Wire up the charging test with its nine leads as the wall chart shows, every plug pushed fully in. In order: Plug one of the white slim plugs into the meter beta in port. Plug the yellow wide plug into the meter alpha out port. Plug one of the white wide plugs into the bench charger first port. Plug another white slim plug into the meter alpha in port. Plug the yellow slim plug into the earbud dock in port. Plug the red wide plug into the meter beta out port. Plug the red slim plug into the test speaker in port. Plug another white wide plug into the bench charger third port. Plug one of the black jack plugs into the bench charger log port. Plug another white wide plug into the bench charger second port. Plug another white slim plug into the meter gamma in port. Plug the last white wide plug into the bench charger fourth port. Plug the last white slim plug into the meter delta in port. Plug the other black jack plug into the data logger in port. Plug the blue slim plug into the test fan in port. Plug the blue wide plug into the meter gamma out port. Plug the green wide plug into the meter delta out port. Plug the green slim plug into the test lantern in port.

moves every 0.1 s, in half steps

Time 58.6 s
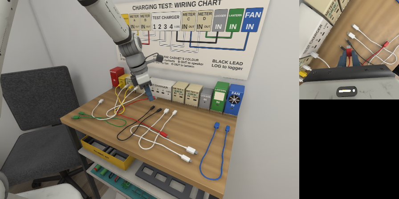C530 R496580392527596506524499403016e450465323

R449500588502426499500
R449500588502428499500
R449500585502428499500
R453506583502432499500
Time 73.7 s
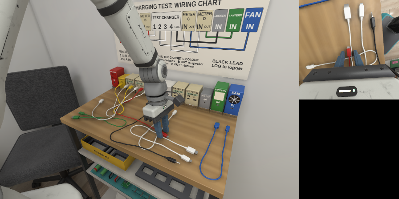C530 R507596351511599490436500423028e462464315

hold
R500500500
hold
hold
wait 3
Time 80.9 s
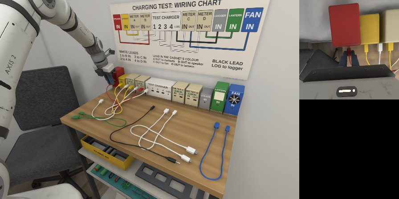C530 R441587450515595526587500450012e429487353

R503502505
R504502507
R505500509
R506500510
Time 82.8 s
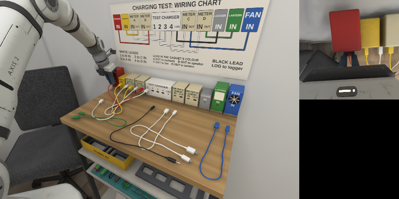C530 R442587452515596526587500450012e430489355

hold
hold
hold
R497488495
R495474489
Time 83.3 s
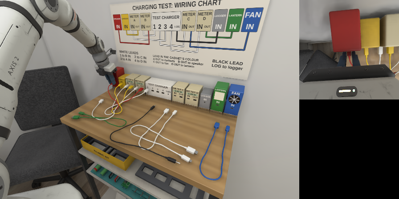C530 R442587452515596526587500450016e430489354

R492464484500498500500
R490464480500494500514
R486476473500482500500
R483488461500468500500
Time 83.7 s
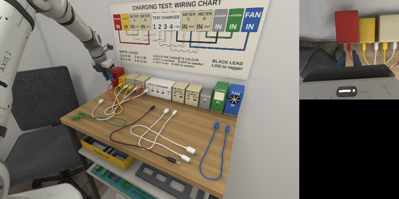C530 R440580448513595527589500455025e429483349

R476498442498450501500
R468498426497436499500
R463498414497428499500
R461498411498424501500
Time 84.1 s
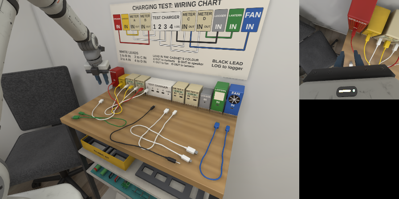C530 R434580434502596529600499495030e429473340

R463500410498422501500
R462498408497422499500
R461498407497422499500
R461498407497420499500
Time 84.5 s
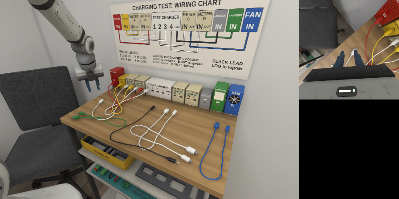C530 R427580418489596526591499541030e429465329

R463500405497420499500
R463500405497422499500
R464500407499422498500
R466500411499424498500
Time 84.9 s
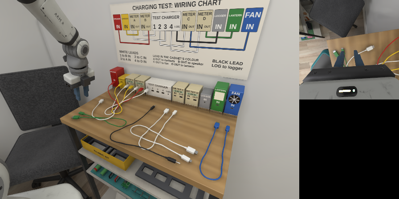C530 R419580396478596514550499586030e429460321

R469502420497434499500
R477506437497448499500
R486518459499466498500
R494526478500480500500
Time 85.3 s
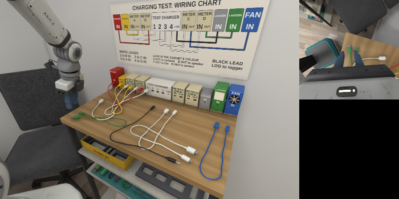C530 R414581383475597504515500599030e427458316

R496526490
R500518496
R499510498
hold
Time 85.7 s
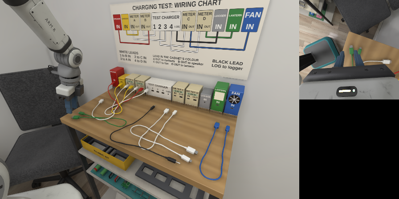C530 R414585382474597503511500599030e427459319

R501500502
hold
hold
hold
R501512502500500500497
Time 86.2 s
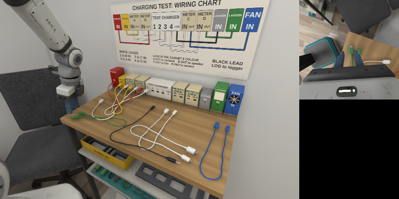C530 R414586382474597503511500599030e427459319

R502526503500498500500
R503538505
R506538506500498500500
R505532504
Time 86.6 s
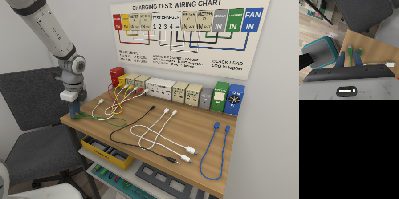C530 R414592383474597503510500600027e428462324

R502526503
R501520502
R500514500
R500508500
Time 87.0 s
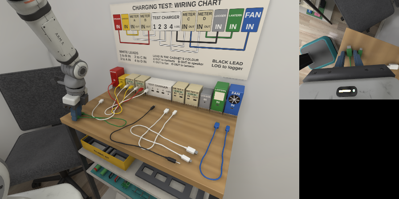C530 R415597383474597503510500600027e428464328

R500506500
hold
hold
R502502499500498500473
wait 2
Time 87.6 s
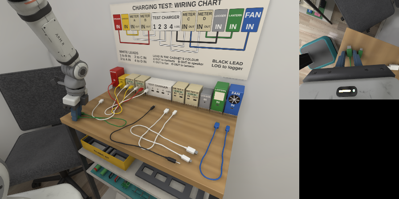C530 R415597383474597503509500600019e428464328

hold
hold
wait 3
R502488503
R504474507500504500500
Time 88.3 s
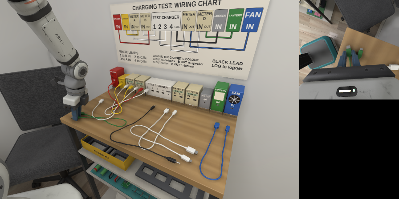C530 R415596383474597502509500600016e428464328

R513456520500516500500
R523452533500530500500
R530462540500550500500
R531478542500568500500
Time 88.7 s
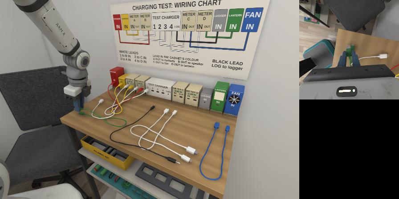C530 R419588389475597508529500596016e429462324

R530490538500576500500
R531496535500578500500
R531500530500578500500
R530500529500578500500
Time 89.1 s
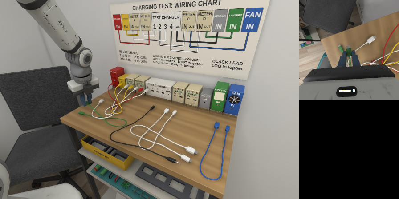C530 R425587396483597519574500567016e430461323

R533500527499578498500
R536502527499578498500
R541510529500578500500
R547520530500572500500
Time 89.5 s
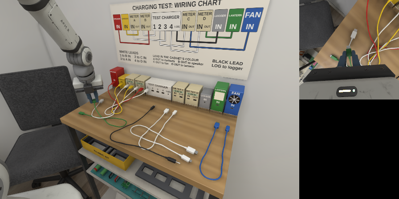C530 R432588402495597525598500518016e430463325

R541532524500550500500
R529540517502526499500
R517536508502510499500
R509528504
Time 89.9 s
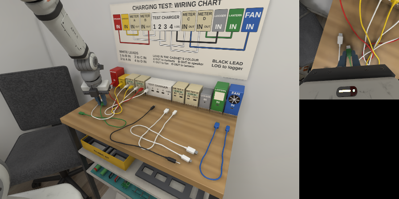C530 R439595406502597526600500494016e432467332

hold
R500504500
hold
hold
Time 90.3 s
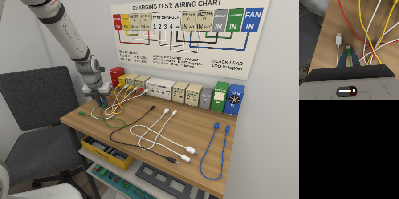C530 R439597406502597526600500494016e432468333

R500500500500500500510
R500500500500500500504
hold
hold
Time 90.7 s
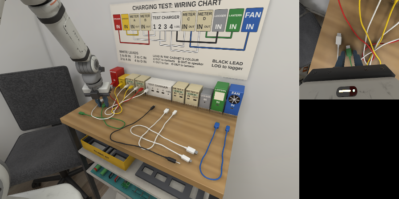C530 R439597406502597526600500494021e432468333

hold
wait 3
R500486500
R500470500
R498444501
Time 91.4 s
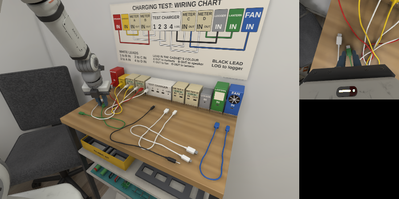C530 R439594406502597526600500494020e432467331

R496430505500502500510
R489432521500508500500
R482448535500514500500
R475476546498518501500
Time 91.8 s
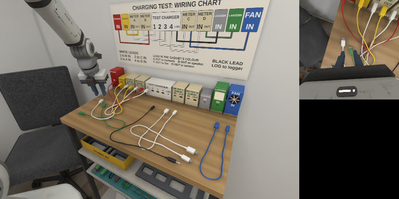C530 R437581410503597526599500489030e430463326

R473496547498518501500
R480516536500514500500
R488526522500508500500
R497526507
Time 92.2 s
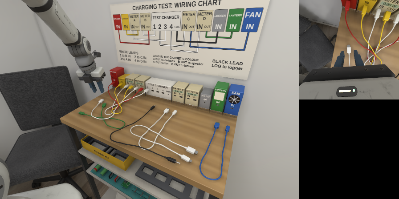C530 R433583417506597525598500479030e428467332

R499518503
R500508500
hold
hold
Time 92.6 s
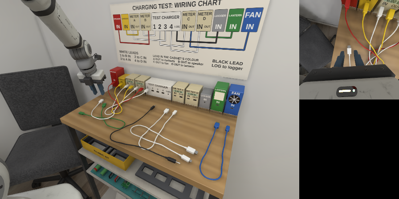C530 R433585417505597525598500479030e428468333

hold
R499512498500502500500
R498526497
R497538495500504500500
R497538495502506499500
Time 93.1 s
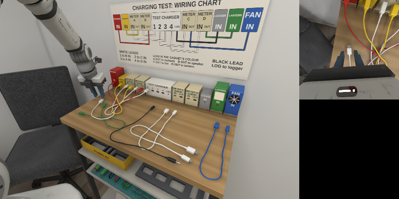C530 R433590417506597524597500478030e428469335

R499532494
R499526498500502500500
R500520500
R500514500
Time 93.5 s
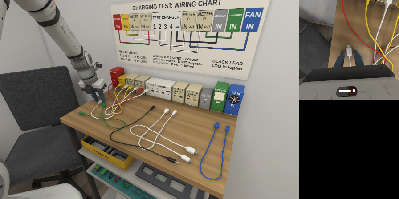C530 R432595416507597525597500476030e427472338

R500508500
R500506500
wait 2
R500502500500500500470
R502502499
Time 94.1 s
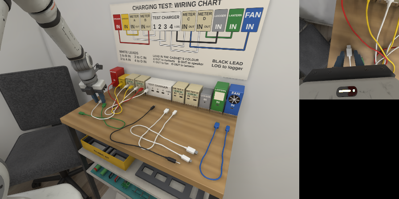C530 R432597416507597525597500475030e427472339

hold
hold
hold
hold
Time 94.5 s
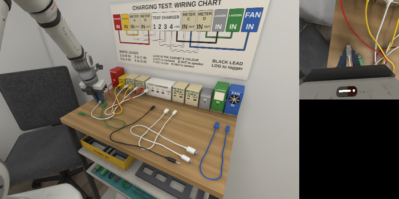C530 R433597416507597525597500475016e427472339

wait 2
R500490500
R500474500
R502448499
R508426497
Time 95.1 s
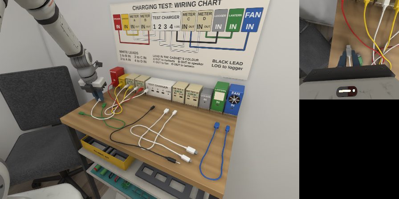C530 R433592416507597525597500475016e427470336

R516412495500502500500
R524404492500504500500
R534404491500506500500
R548410487500506500500
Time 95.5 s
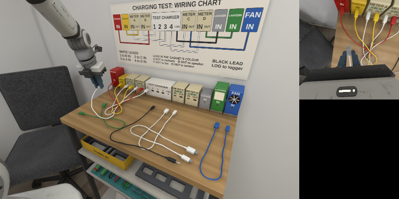C530 R436576415507597525596500474016e429463325

R562422483498508501500
R573432481498508501500
R583448479499510498500
R592464478499512498500
